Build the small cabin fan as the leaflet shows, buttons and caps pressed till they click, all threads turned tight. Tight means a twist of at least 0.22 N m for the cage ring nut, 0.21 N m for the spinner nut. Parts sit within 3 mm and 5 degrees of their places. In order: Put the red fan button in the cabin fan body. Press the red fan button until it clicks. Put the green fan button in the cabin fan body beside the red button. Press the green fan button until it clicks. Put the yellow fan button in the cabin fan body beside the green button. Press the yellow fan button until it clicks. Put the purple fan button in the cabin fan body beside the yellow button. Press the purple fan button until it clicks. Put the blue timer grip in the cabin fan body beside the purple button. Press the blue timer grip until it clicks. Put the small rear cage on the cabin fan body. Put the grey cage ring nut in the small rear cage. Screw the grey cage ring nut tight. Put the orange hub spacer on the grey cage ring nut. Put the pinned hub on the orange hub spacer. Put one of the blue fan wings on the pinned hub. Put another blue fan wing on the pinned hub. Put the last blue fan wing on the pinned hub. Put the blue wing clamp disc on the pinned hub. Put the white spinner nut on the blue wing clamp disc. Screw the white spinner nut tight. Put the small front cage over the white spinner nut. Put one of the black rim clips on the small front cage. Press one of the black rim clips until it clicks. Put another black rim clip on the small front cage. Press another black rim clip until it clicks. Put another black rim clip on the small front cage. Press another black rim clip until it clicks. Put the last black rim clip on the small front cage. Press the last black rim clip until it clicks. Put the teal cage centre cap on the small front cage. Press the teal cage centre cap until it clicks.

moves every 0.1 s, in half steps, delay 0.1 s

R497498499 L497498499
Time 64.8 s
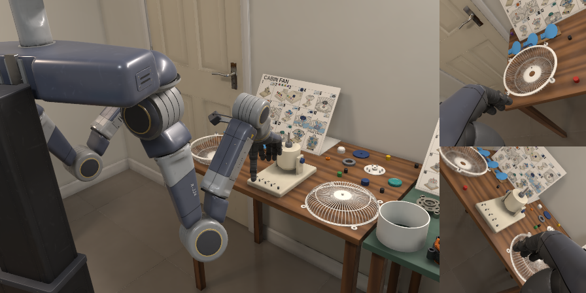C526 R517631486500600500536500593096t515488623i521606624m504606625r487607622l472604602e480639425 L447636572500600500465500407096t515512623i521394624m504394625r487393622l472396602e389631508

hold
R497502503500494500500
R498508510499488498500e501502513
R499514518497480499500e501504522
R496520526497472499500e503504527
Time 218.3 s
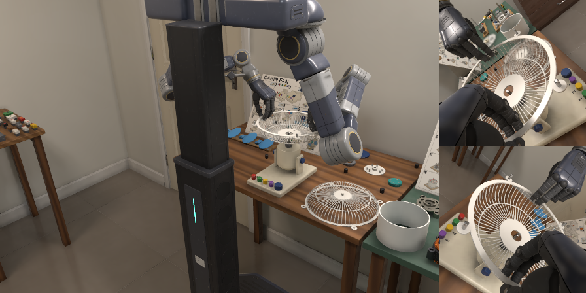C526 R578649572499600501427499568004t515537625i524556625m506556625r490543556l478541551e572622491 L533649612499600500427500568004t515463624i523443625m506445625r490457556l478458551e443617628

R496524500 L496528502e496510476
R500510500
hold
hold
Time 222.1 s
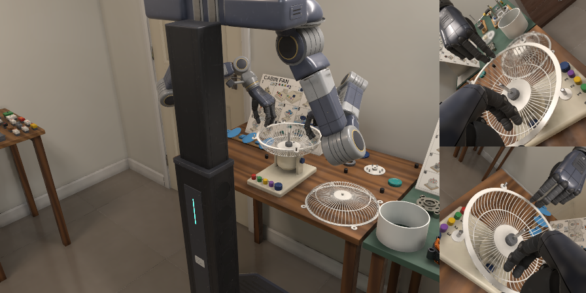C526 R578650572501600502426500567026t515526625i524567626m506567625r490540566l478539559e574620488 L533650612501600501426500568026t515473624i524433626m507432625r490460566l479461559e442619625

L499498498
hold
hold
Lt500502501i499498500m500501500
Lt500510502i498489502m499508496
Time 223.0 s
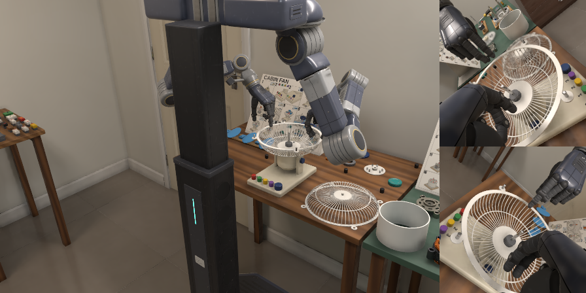C526 R578650572501600501426500567026t515526625i524567626m506567625r490540566l478539559e575620488 L533649612500600501426500568061t515504625i519400626m505456587r490460566l479461560e443619625

Lt500508498i496494498m501500489
Lm501500495
hold
hold
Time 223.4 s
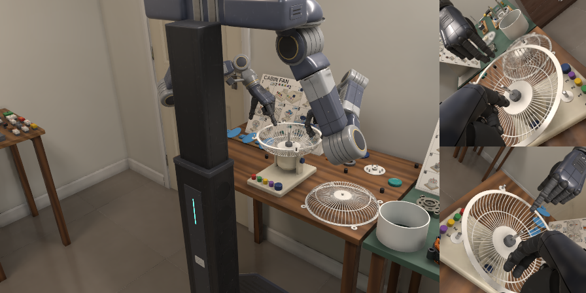C526 R578650572501600501426500567026t515526625i524567626m506567625r490540566l478539559e575620488 L533649612500600501426500568072t515512623i515394624m506456574r490460566l479461560e443619625

Rt500499500i500502501
Rt500491501i499511502m499492494
Rt500478501i497525501m499481478
Rt500469499i495530499m500479463
Rt500471497i495526496m500488461
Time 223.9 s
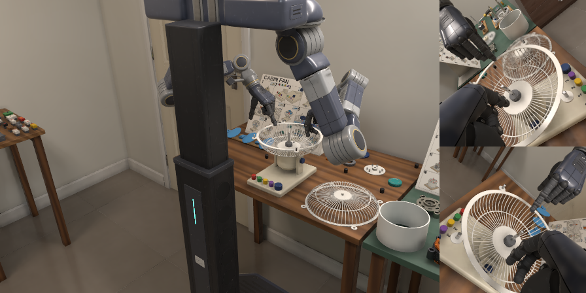C526 R578650572501600501426500567056t515500626i520597627m505546594r490540566l478539559e575620488 L533649612500600501426500568072t515512623i515394624m506456574r490460566l479461560e443619625

Ri494514496m501495473
Rm501499488
Rm501499495
Rm500500498
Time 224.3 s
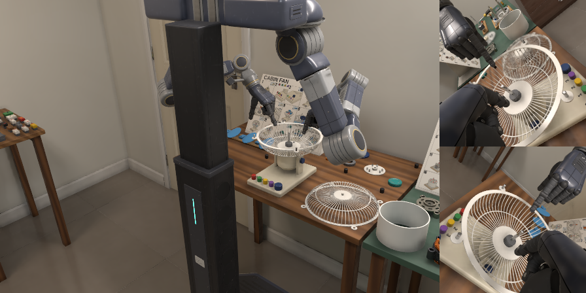C526 R578650572501600501426500567069t515488623i515602625m506544575r490540566l478539559e575620488 L533649612500600501426500568072t515512623i515394624m506456574r490460566l479461560e443619625

R501492502501502502500t500508501i500492500 L494498507501496497500t500487502i500508502
R502478505499504503500t500511501i500489500 L487494525503486497500t500484501i500511502
R513476519498508501500t500515501i500489500 L479500546503476497500t500486499i500512501
R529484535498512501500t500513500i500496500 L470512566505468496500t500491494i500511495
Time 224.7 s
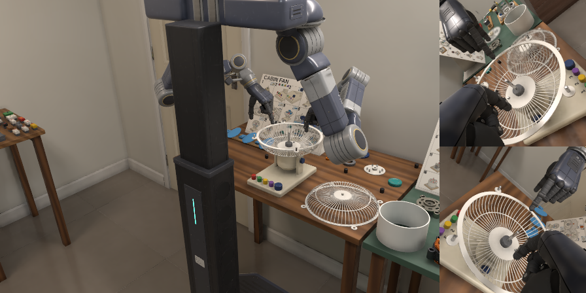C526 R579646574500600501428500570053t515499624i515591625m506544574r490540566l478539559e577620490 L531649618502600503420500560051t515497624i515406626m506456574r490460566l479461560e438617622

R543498549497518503500t500506500i500495500 L464524582507460497500t500490487i500510490e446480462
R555512556495522504500i500499500 L460532594507452497500t501490484i501512483e450482456
R563522560495522504500t500505500i500494500m500500499 L457536600509450496500t500494490i501509488
R568530560497522503500t500502500i500498500m501500500 L457536600510450498500t499497498i500503499m500500499l500500499
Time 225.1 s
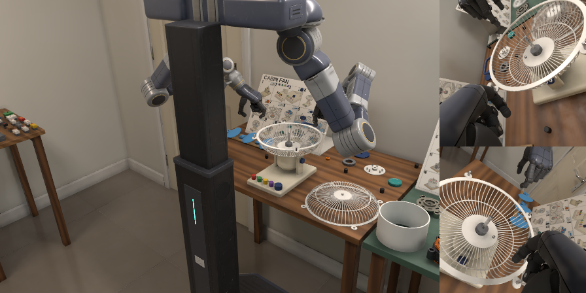C526 R592649589496600497441500581042t515508624i515586625m506544574r490540566l478539559e587619500 L521657641503599510403500525030t516485609i516422609m506456574r490460566l479461560e428614612

R568540555499524503500t500505500i500494500m500500499 L458534599510450498500t500498498i500501498m499500500l500501500
R567548549499524503500t500499500i500501500m500500501 L458534599510450498500t500499500i500501499m499500500l500500499
R566554545497524503500t500499500e529488535 L459534601511450500500t500496499i500504497m500500498r500500498l500500498
R564558542498524505500e527488536 L460532603512450501500t500499498i500501498m501500500r500500501l500499500
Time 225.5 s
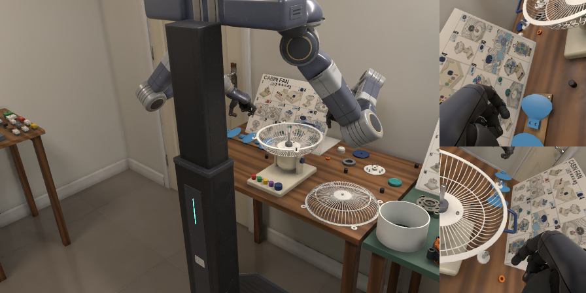C526 R605658599492600496454500589041t515508624i515585625m506544575r490540566l478539559e594617509 L513664661499599516400500491028t516483609i516424609m506456574r490460565l479461559e428616604

R561564534500522504500e518492536 L460530603510450502500t500500499i500499500r500500501l500500501
R553568527499520503500 L461528600510450502500t500500498i500499499
R544566520499520503500 L463526595511452504500
R532562514499518503500 L466524587509456505500
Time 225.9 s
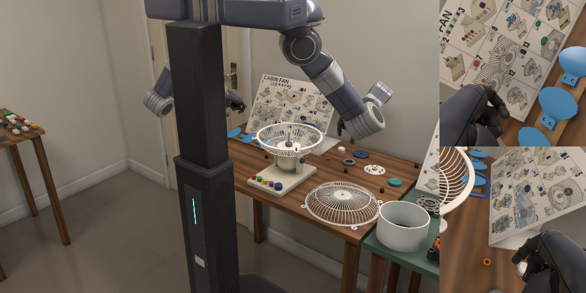C526 R616673606487599496469500595042t515508624i515586625m506544575r490540566l478539559e597615517 L503670684490597521411500455027t516482606i516424608m507456574r490460566l478461559e437622602

R523556507501514502500 L472522576508462503500
R515548504500512500500 L477520562506470504500
R507540501500510500500 L485520546506476504500
R504530498500506500500 L491522530505482502500
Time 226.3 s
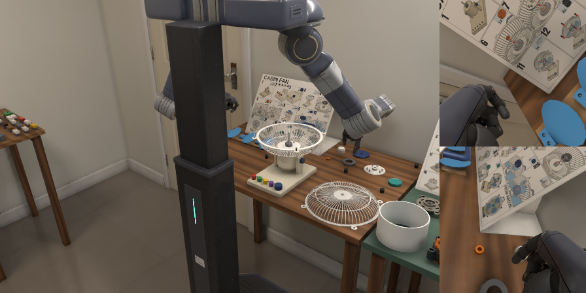C526 R620684608485599496478500598042t515508624i515586625m506544575r490540566l478539559e596616522 L497675698482596521424500435026t516482606i516424607m507456574r490460566l478461559e445626606

R501520497500504500500 L495516513503488501500
L499506503
hold
hold
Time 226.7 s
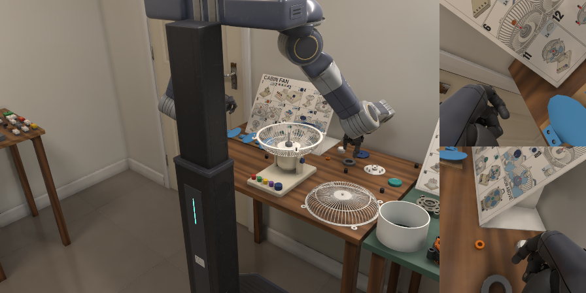C526 R620686608485599497480500598042t515508624i515586625m506544575r490540566l478539559e595617523 L497678700480596521428500431026t516482606i516424607m507456574r490460566l478461559e447626606

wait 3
R497498499
hold
hold
R499498498
hold
R499500498
R499514498
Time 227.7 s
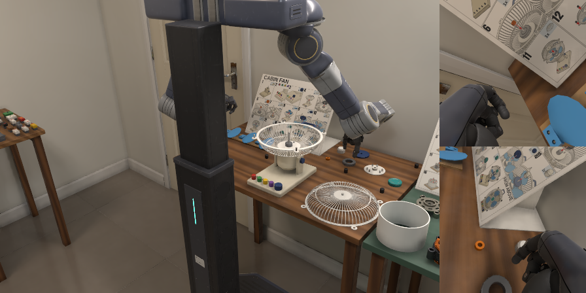C526 R620686608485599497480500598042t515508624i515586625m506544575r490540566l478539559e595617522 L497678700480596521428500431026t516482606i516424607m507456574r490460566l478461559e447626606

R499528498501500502500
R499534498
R501536497
R501530497
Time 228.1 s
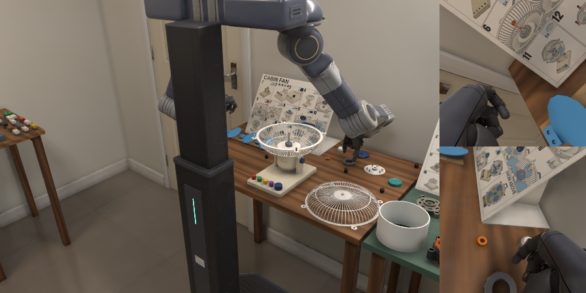C526 R620692608484599497480500598042t515508624i515586625m506544575r490540566l478539559e595617526 L497678700480596521428500431026t516482606i516424607m507456574r490460566l478461559e447626606

R499524498t500504500i500496500
R499514498t500505500i500495500
R499508498i500495500
Rt500504500i500495500
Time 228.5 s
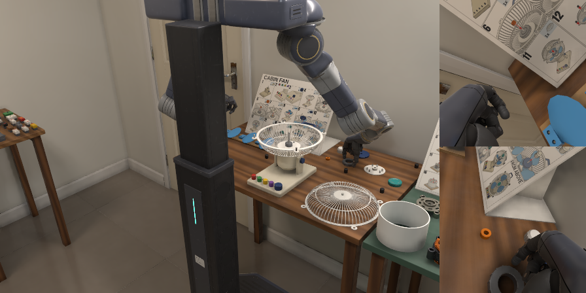C526 R621697608484599497480500598036t515511624i515582625m506544575r490540566l478539559e594617528 L497678700480596521428500431026t516482606i516424607m507456574r490460566l478461559e447626606

Rt500503500i500495500
Rt500503500i500495500
Rt500504500i500495500
Rt500503500m500500499
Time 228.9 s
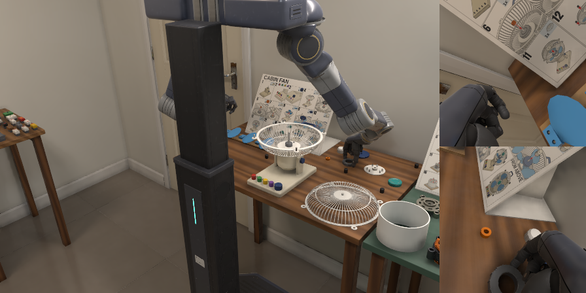C526 R621698608484599497480500598031t515514625i515577626m506544575r490540566l478539559e594617528 L497678700480596521428500431026t516482606i516424607m507456574r490460566l478461559e447626606

Rt501510499i501490499m500500497r500500498l501500498
Rt501516498i501484497r500500497
Rt501518497i502484496m500500497l501501497
R498496496t501520497i502482496m500500497r500500497
R498478495500498500500m500500497r500500497l501500498
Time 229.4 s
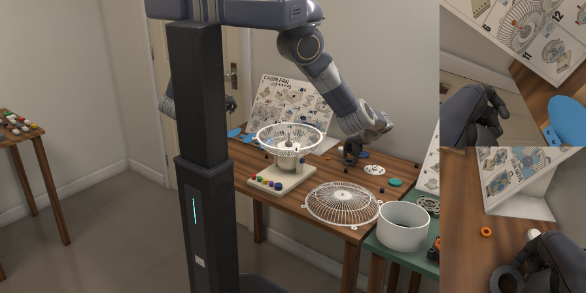C526 R621697608484599497480500598029t515515624i515575625m506544571r490540563l479540556e594617528 L497678700480596521428500431026t516482606i516424607m507456574r490460566l478461559e447626606

R497454493500494500500m500500497r500500497l500500498e511494475
R493434479500490500500m500500497r500500497l500500498e510494458
R486420463500486500500e503498446
R474414446500484500500m500500497r500501497l500501498
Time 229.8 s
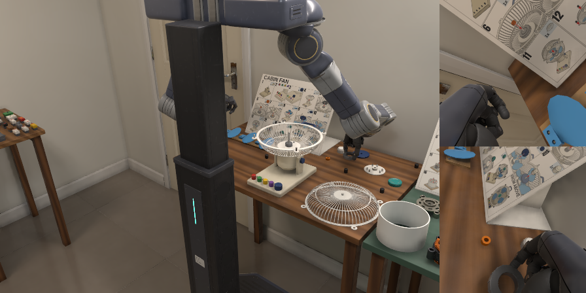C526 R619684603485599496473500596029t515516625i515575625m506544567r491540559l479540554e595617519 L497678700480596521428500431026t516482606i516424607m507456574r490460566l478461559e447626606

R465410435501482502500
R454412431499480503500m500500497l500501498
R444416433498480501500m500501498r499501499e476504445
R433422438498480501500e472504451
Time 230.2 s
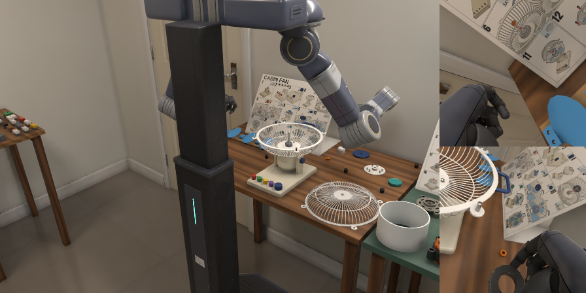C526 R608663587487599494458500591029t515516625i515575625m506544563r490542557l478541552e590619505 L497678700480596521428500431026t516482606i516424607m507456574r490460566l478461559e447626606

R425428443499480503500e467508460
R413434455499480503500r500501499l500501499e466510471
R401440469499480503500e466512482
R391452491499480503500e472512497
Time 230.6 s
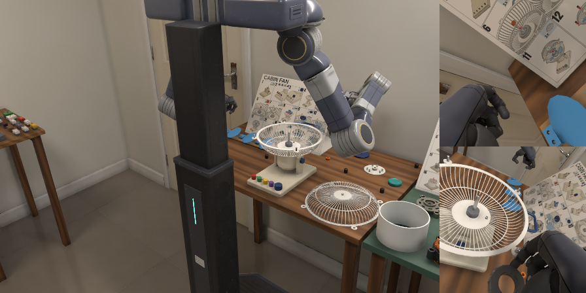C526 R589649579487599492446500584029t515516625i515575625m506545563r490542556l478542551e581621498 L497678700480596521428500431026t516482606i516424607m507456574r490460566l478461559e447626606

R387464511498480501500
R389478531498480501500
R394492547501482502500
R408504554501484502500
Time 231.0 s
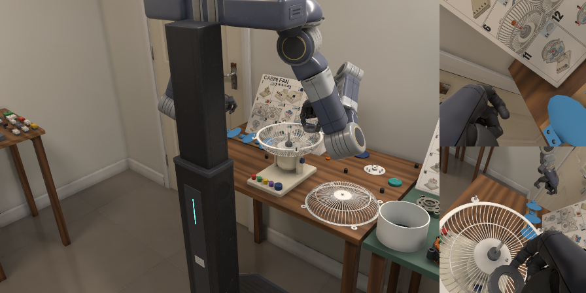C526 R568645585488599490435500576029t515516625i515575625m506545563r490542556l478542551e579624503 L497678700480596521428500431026t516482606i516424607m507456574r490460566l478461559e447626606

R425516553500484500500
R451534537500488500500
R474546520501494502500
R491542508503498501500
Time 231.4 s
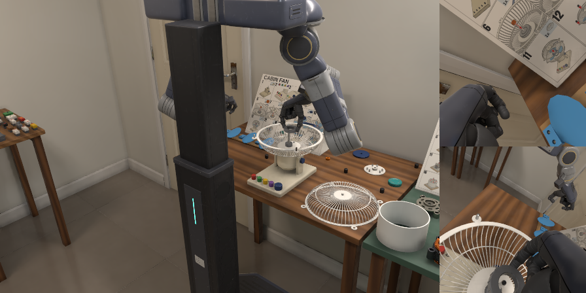C526 R556652593489599488429501570029t515516625i515575625m506545563r490542556l478542551e580625511 L497678700480596521428500431026t516482606i516424607m507456574r490460566l478461559e447626606

R496532502
R499520498
R501506497
hold
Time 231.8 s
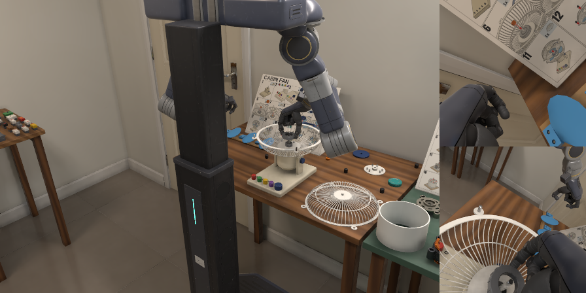C526 R556657594489599489429500570029t515516625i515575625m506545563r490542556l478542551e577626510 L497678700480596521428500431026t516482606i516424607m507456574r490460566l478461559e447626606

hold
R500512491
R501524487
R499522494
R500516500
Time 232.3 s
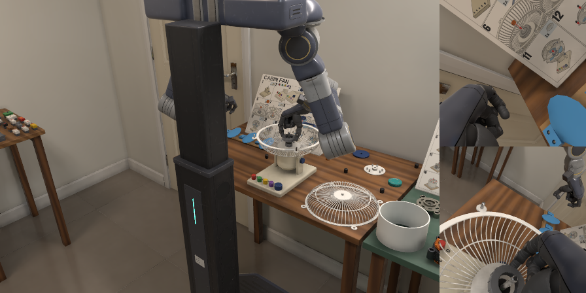C526 R556660593489599489429500570029t515516625i515575625m506545563r490542556l478542551e575627508 L497678700480596521428500431026t516482606i516424607m507456574r490460566l478461559e447626606

R499512503
R497510503
R498508501
R499508498
